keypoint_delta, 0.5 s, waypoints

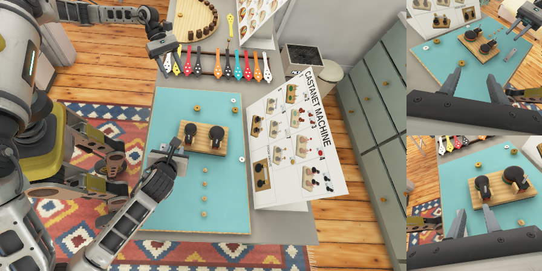R -40 638 287, 12 65 75, 99 -1 -16, 35. L -62 595 583, 45 57 -69, -83 0 -55, 54. Base. Camera 745, 7 88 47, 100 -8 0

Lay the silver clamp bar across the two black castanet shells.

R461542468478503492479503505 L500500500500500500500500500 B500500500
